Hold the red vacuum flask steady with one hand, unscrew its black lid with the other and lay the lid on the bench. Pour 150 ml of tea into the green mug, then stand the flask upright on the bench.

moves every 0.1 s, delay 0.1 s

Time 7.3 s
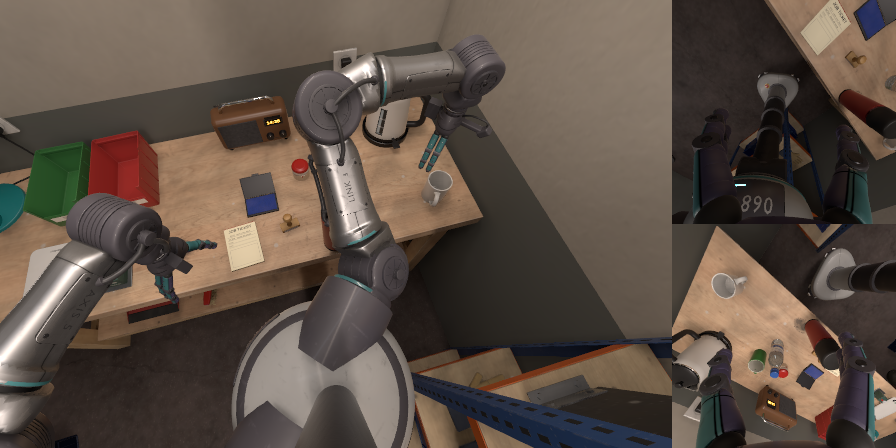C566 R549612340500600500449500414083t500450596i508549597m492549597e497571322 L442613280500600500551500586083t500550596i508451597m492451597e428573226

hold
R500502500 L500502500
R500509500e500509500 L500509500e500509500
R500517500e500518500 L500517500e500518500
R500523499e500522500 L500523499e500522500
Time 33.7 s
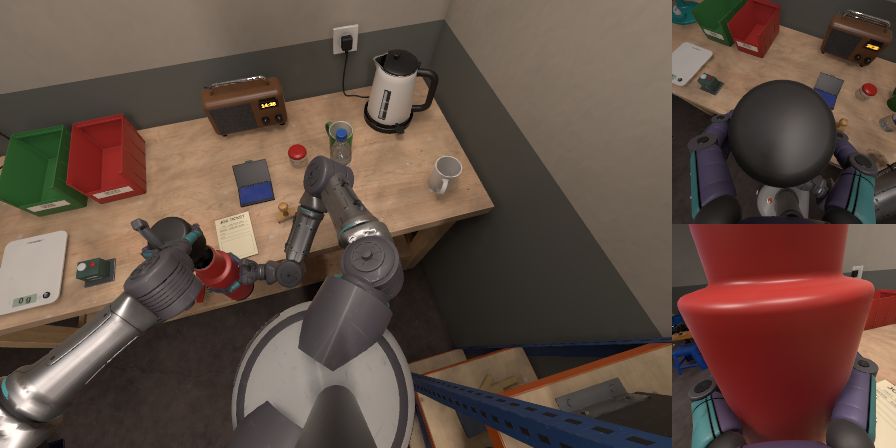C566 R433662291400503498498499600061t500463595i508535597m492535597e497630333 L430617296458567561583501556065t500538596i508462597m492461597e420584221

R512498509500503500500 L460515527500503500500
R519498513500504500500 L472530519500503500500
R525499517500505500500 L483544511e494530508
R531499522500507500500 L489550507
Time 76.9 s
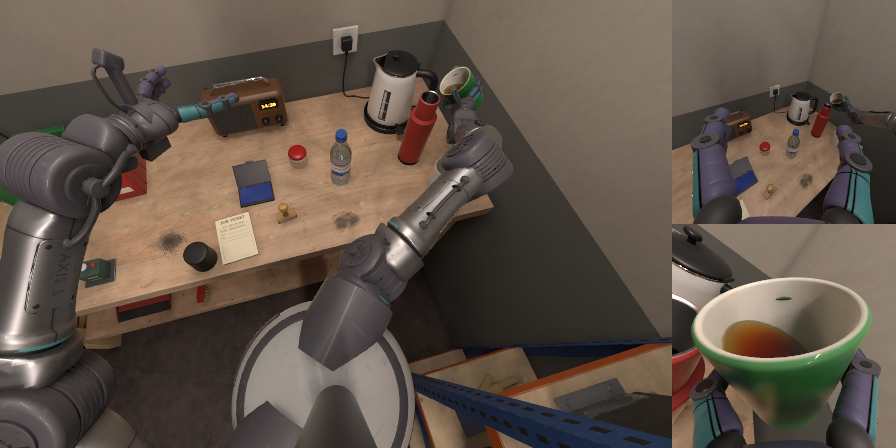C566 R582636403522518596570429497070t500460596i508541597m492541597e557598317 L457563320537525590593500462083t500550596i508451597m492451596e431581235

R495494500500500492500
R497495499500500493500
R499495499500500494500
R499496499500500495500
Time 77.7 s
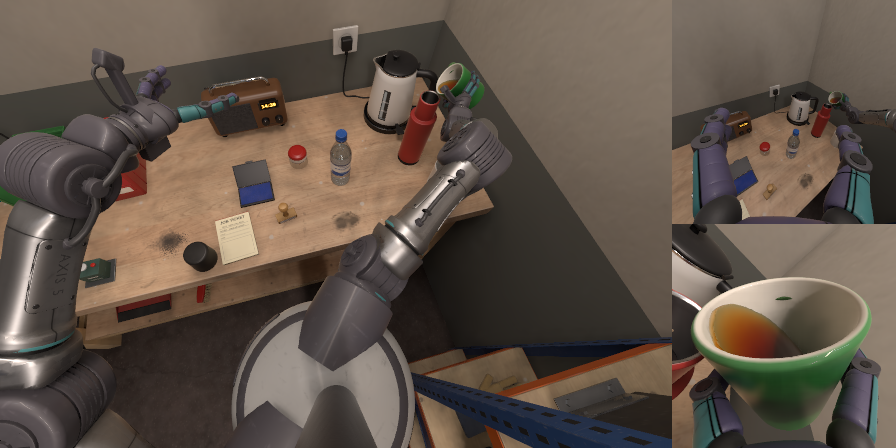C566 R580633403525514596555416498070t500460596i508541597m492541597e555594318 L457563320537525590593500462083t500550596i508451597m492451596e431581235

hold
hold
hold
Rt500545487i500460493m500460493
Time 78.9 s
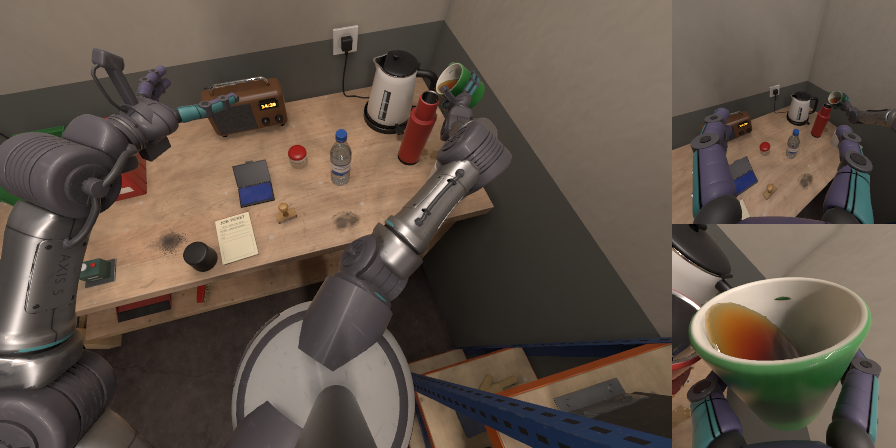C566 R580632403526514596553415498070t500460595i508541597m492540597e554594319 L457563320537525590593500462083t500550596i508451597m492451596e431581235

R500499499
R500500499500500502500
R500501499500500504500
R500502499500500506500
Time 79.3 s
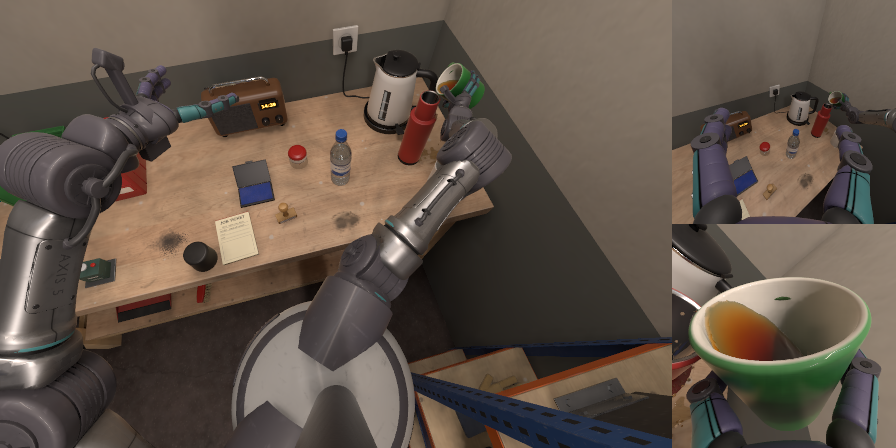C566 R580633403526514596555416498070t500460595i508541597m492540597e555595318 L457563320537525590593500462083t500550596i508451597m492451596e431581235

R501503499501500509500
R503504499501500510500
R505504499500500511500
R506503499500500511500
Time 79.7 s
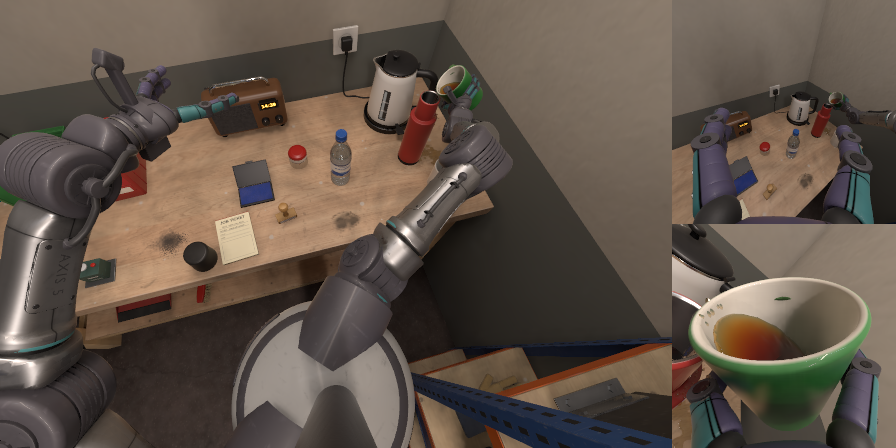C566 R581635403524517596565424497070t500460595i508541597m492540597e556596318 L457563320537525590593500462083t500550596i508451597m492451596e431581235

R506502499501500511500
R505501499501500509500
R504500499500500507500
R502499499
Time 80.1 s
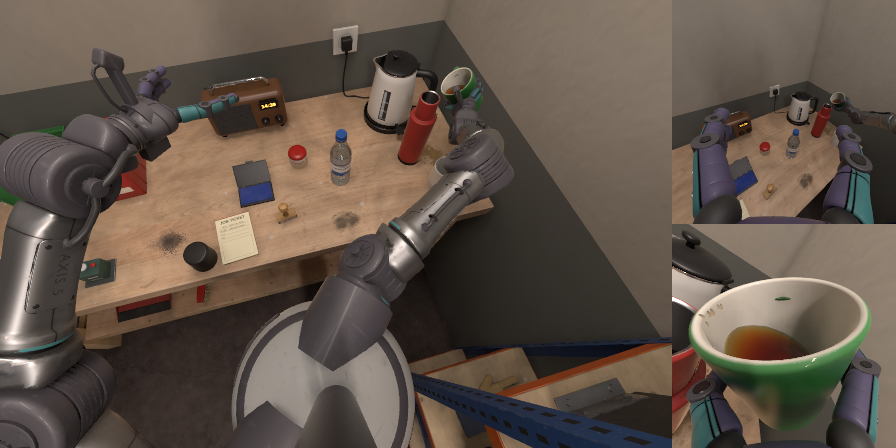C566 R583636403521520596576435497070t500460595i508541597m492540597e558599316 L457563320537525590593500462083t500550596i508451597m492451596e431581235

hold
hold
hold
hold
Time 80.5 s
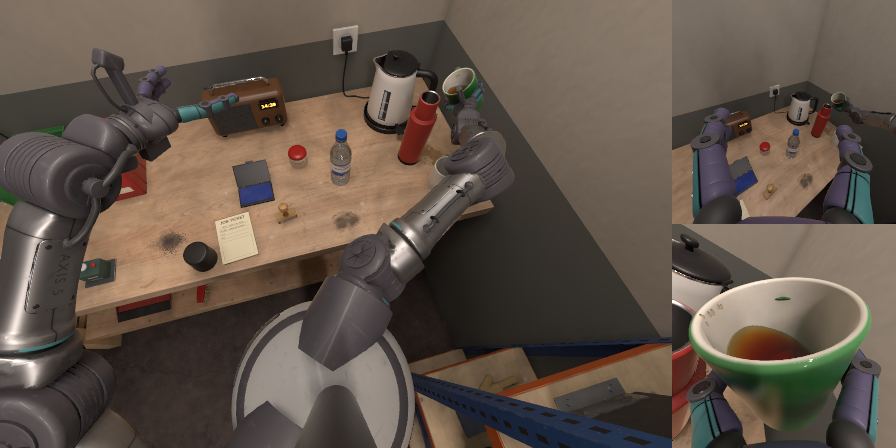C566 R584637403520521596578438497070t500460595i508541597m492540597e559600316 L457563320537525590593500462083t500550596i508451597m492451596e431581235

hold
hold
hold
hold
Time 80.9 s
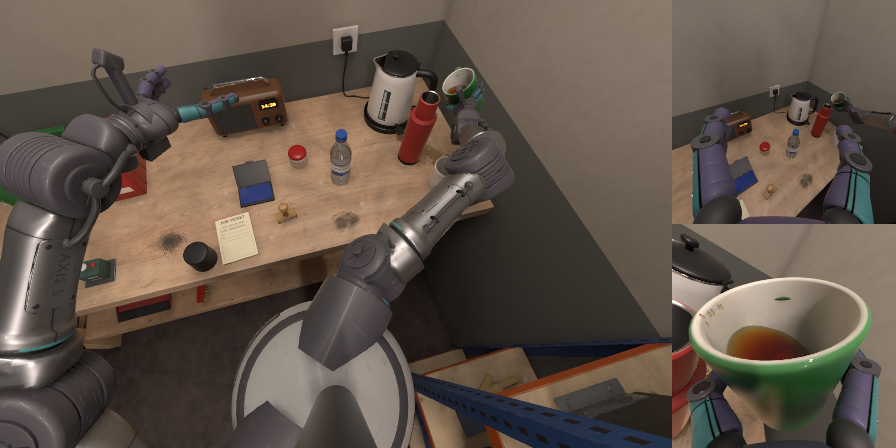C566 R583637403520520596578437497070t500460595i508541597m492540597e559600316 L457563320537525590593500462083t500550596i508451597m492451596e431581235

hold
hold
hold
hold
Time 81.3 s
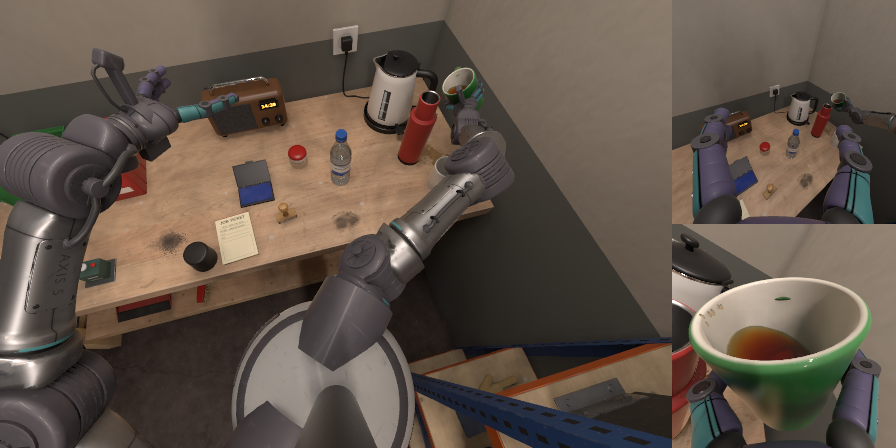C566 R583637403520521596578437497070t500460595i508541597m492540597e559600316 L457563320537525590593500462083t500550596i508451597m492451596e431581235

hold
hold
hold
hold
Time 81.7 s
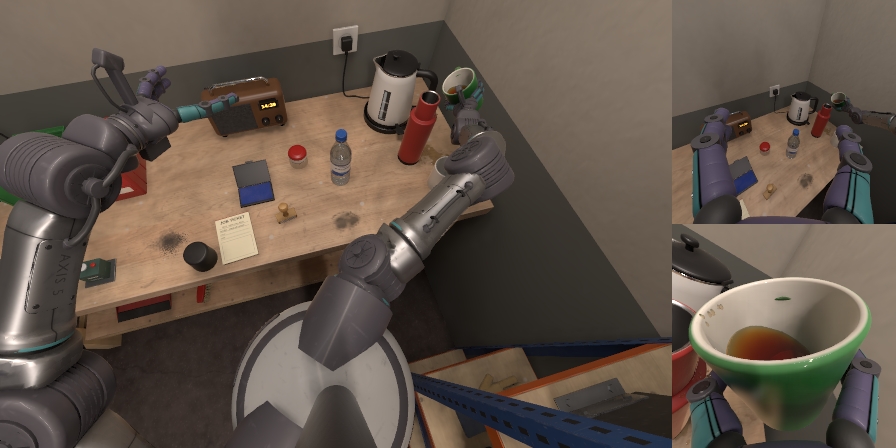C566 R583637403520520596578437497070t500460595i508541597m492540597e559600316 L457563320537525590593500462083t500550596i508451597m492451596e431581235

hold
hold
hold
hold
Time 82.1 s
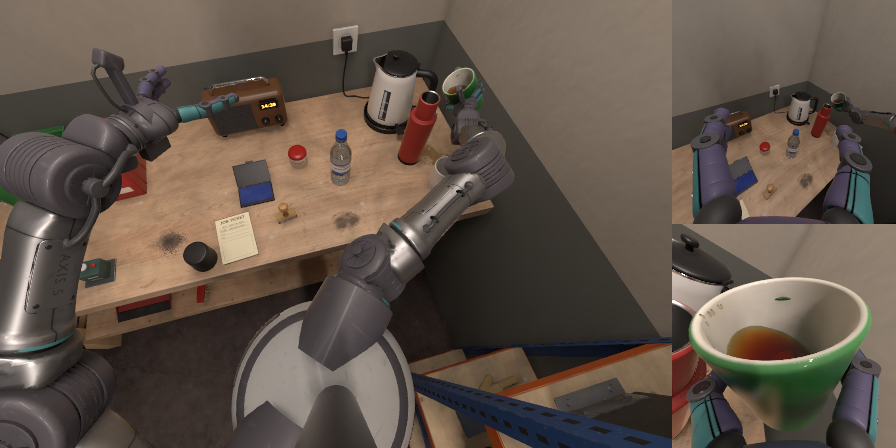C566 R583637403520521596578437497070t500460595i508541597m492540597e559600316 L457563320537525590593500462083t500550596i508451597m492451596e431581235

hold
hold
hold
hold
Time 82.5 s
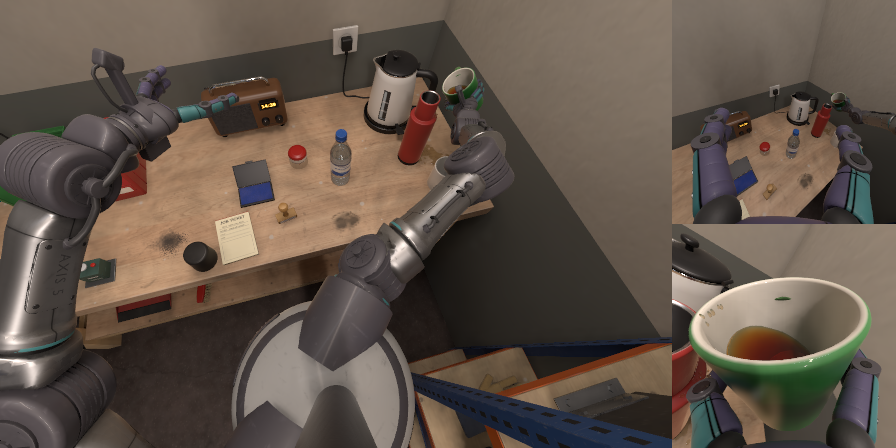C566 R583637403520520596578437497070t500460595i508541597m492540597e559600316 L457563320537525590593500462083t500550596i508451597m492451596e431581235

hold
hold
hold
hold
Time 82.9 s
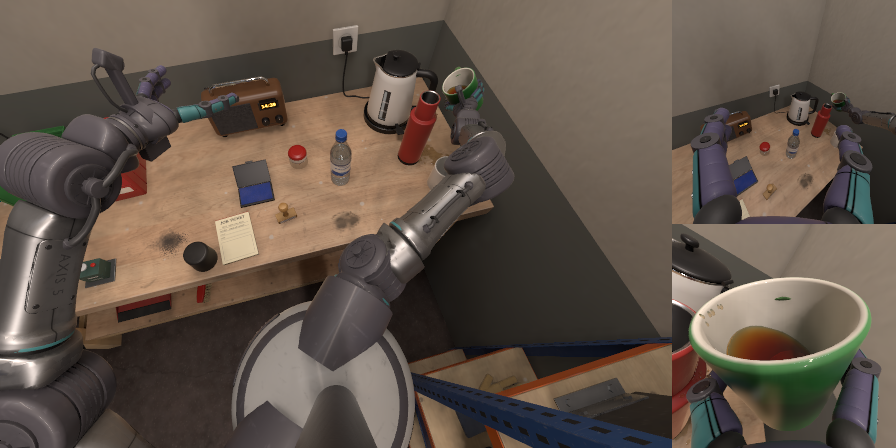C566 R583637403520521596578437497070t500460595i508541597m492540597e559600316 L457563320537525590593500462083t500550596i508451597m492451596e431581235

hold
hold
hold
hold
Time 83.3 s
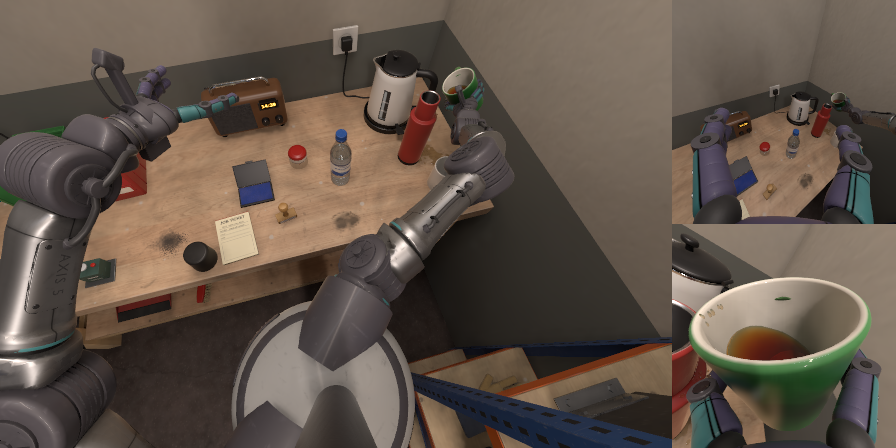C566 R583637403520520596578437497070t500460595i508541597m492540597e559600316 L457563320537525590593500462083t500550596i508451597m492451596e431581235

hold
hold
hold
hold
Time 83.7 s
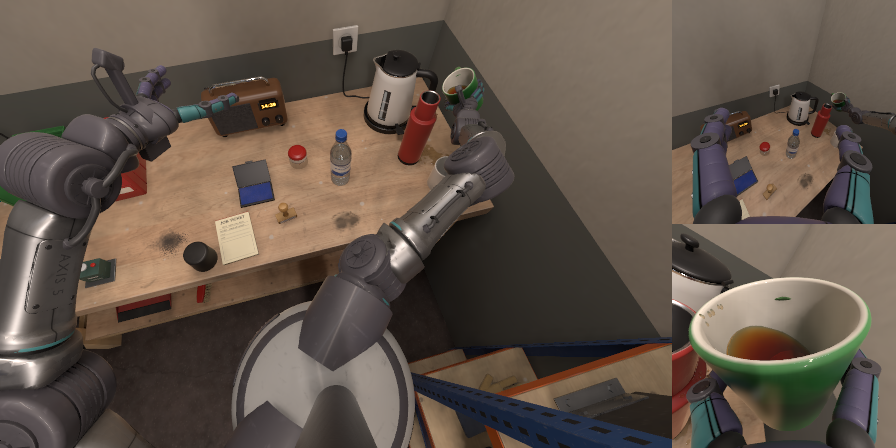C566 R583637403520520596578437497070t500460595i508541597m492540597e559600316 L457563320537525590593500462083t500550596i508451597m492451596e431581235

R501499495500499501500
R502500490500497502500
R502501485500495504500
R503501482500493504500
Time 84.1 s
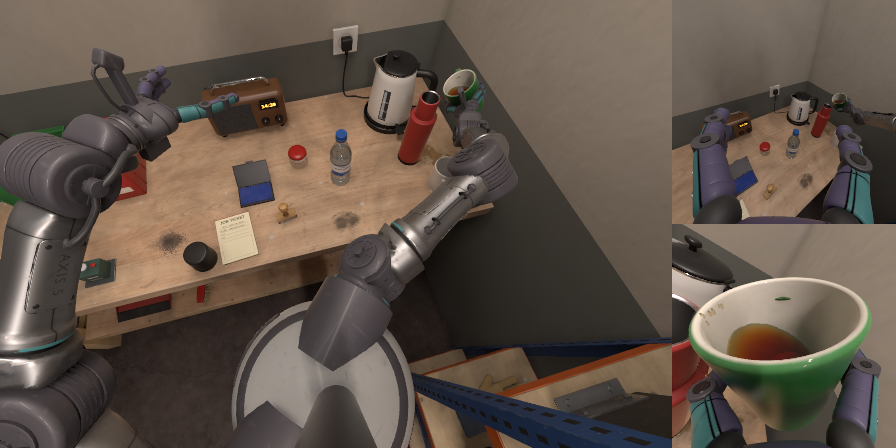C566 R585631402517521596579439499070t500460595i508541597m492540597e562594315 L459558320536525590593500463083t500550596i508451597m492451596e434575235

R504502478499492505500
R505503475499491506500
R504504473499489506500
R503504471499488506500
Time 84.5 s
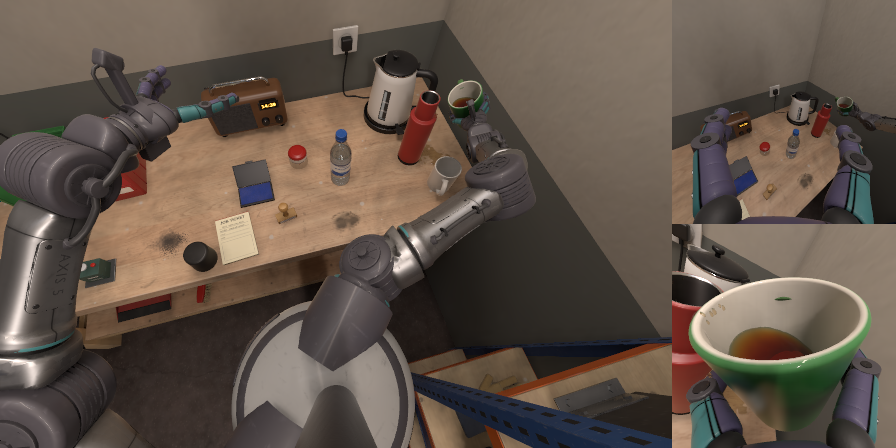C566 R585638392504522597583445509070t500460595i508541597m492541597e565599306 L457563320537525590593500462083t500550596i508451597m492451596e431581235

R501504472499488507500
R498505474498488507500
R493506477498488506500
R489506481498487506500
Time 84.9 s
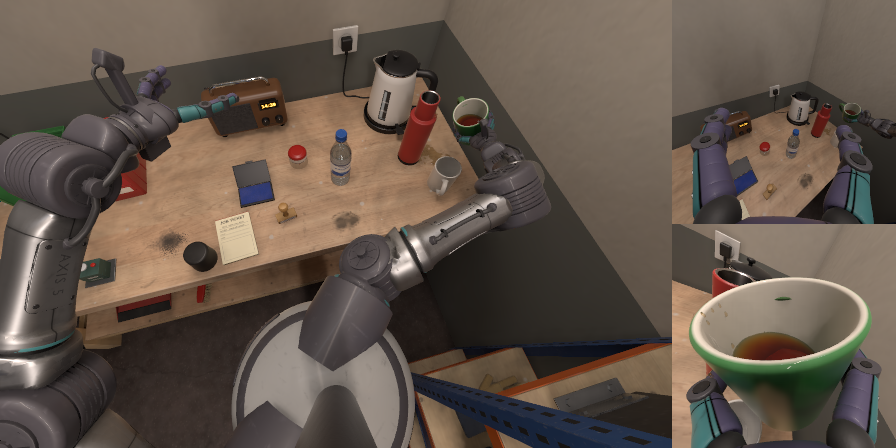C566 R586641380484524596585454525070t500460595i508541597m492541597e567597302 L457563320537525590593500462083t500550596i508451597m492451596e431581235

R484506486498487505500
R480506489498487504500
R476507492498487504500
R473508494497487504500
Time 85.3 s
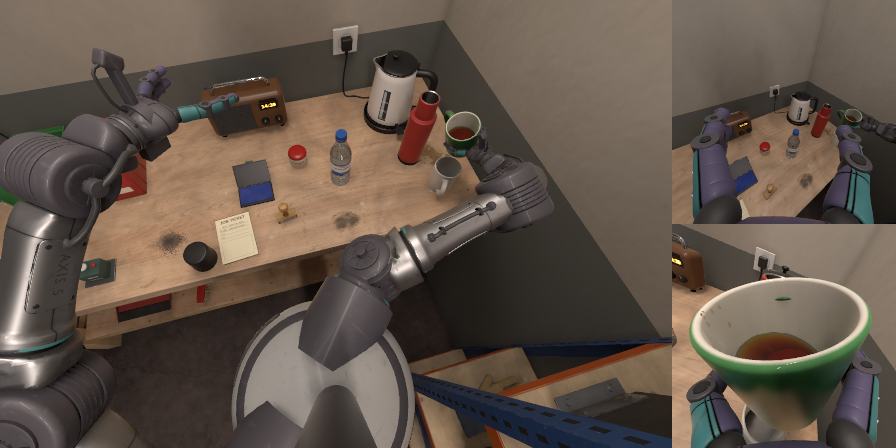C566 R578644373464525590582462543070t500460595i508541597m492541597e567597302 L457563320537525590593500462083t500550596i508451597m492451596e431581235

R470507496497487504500
R468507498497488505500
R466507503497489505500e497504508
R465506508497490505500
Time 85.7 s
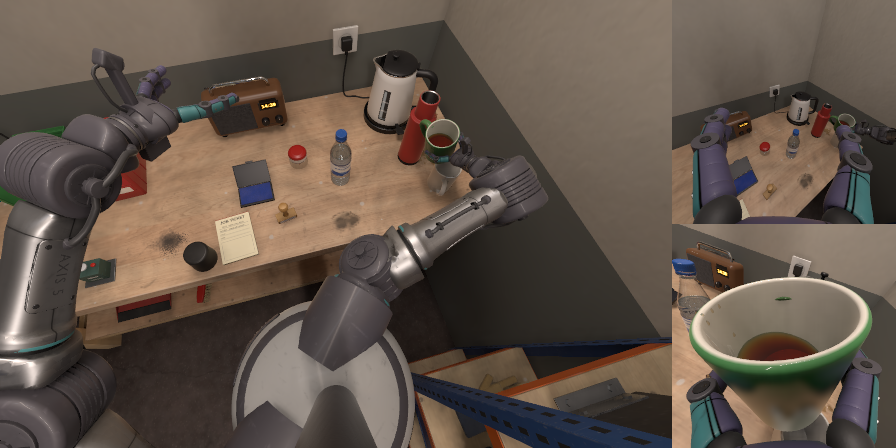C566 R565648371446526580574470560070t500460595i508541597m492541597e566597305 L457563320537525590593500462083t500550596i508451597m492451596e431581235

R465504514497494504500
R466503519497497503500
R468502522498500503500
R470500524498502504500
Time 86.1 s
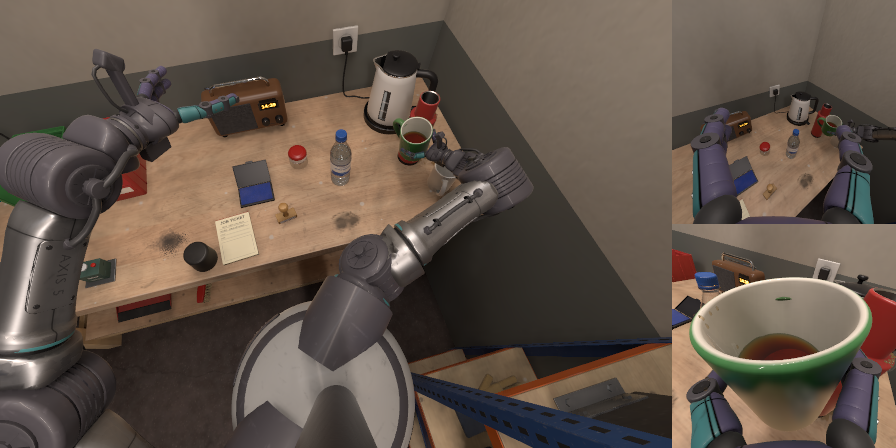C566 R550651377436526573569478568070t500460595i508541597m492541597e563599310 L457564320537525590593500462083t500550596i508451597m492451596e431581235

R471500526497502503500
R472500526497502503500
R471500526497502503500
R470501525498502503500
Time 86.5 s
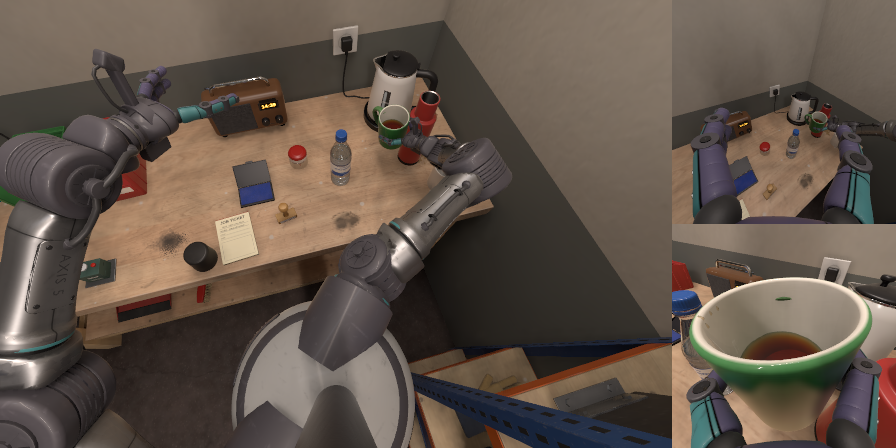C566 R537652389437525574572484567070t500460595i508541597m492541597e558602317 L457564320537525590593500462083t500550596i508451597m492451596e431581235

R470502523498501503500
R469503522497500503500
R468504520497499503500
R469505518497499503500
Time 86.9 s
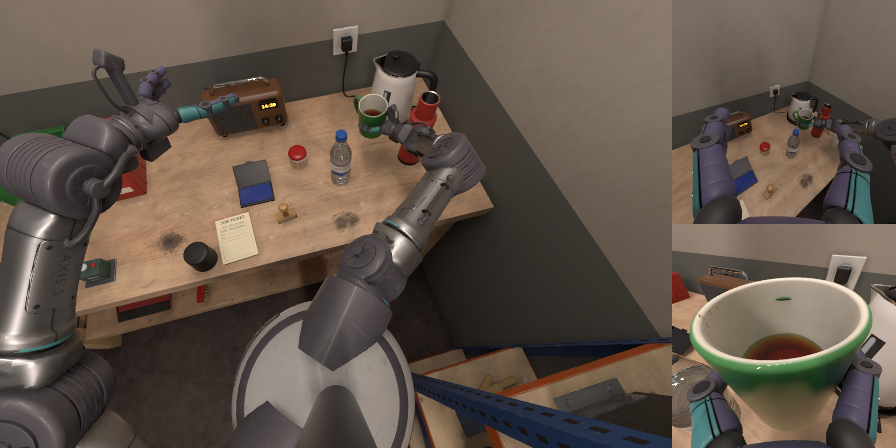C566 R523653399437526573574490567070t500460595i508541596m492541597e551608324 L457564320537525590593500462083t500550596i508451597m492451596e431581235

R471506516498499503500
R474505514498498502500
R479504511498498502500
R483503509499499502500
